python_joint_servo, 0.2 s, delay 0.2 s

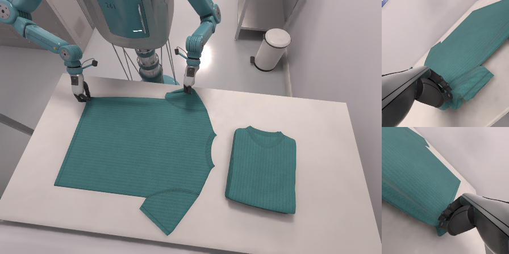R joints 56 49 -89 117 15 -68 84, 432 -188 40, 0 0 -100, 100 0 0, 0, tips 14 42 123, 22 53 125, 3 54 124. L joints -21 29 9 134 22 -70 14, 338 321 66, 1 0 -100, -100 1 -1, 0, tips 17 -44 123, 23 -56 125, 4 -52 124. Torso joints 355. Base. Camera 884 389 860, -39 -4 -92, -12 99 1
right.servo_j([0.969, 0.861, -1.549, 2.038, 0.267, -1.190, 1.458])
right.gripper.move(0.000)
right.move_thumb(0.014, 0.042, 0.123)
right.move_index(0.022, 0.053, 0.125)
right.move_middle(0.003, 0.054, 0.124)
left.servo_j([-0.367, 0.505, 0.153, 2.336, 0.386, -1.215, 0.248])
left.gripper.move(0.000)
left.move_thumb(0.017, -0.044, 0.123)
left.move_index(0.023, -0.056, 0.125)
left.move_middle(0.004, -0.052, 0.124)
torso.move(0.355)
base.move(0.000, 0.000, 0.000)

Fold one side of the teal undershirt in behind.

right.servo_j([0.977, 0.860, -1.546, 2.037, 0.285, -1.191, 1.448])
right.move_thumb(0.019, 0.068, 0.111)
right.move_index(0.019, 0.033, 0.116)
right.move_middle(0.004, 0.046, 0.120)
left.servo_j([-0.360, 0.508, 0.154, 2.341, 0.390, -1.227, 0.252])
left.move_thumb(0.018, -0.069, 0.111)
left.move_index(0.020, -0.038, 0.117)
left.move_middle(0.004, -0.045, 0.120)
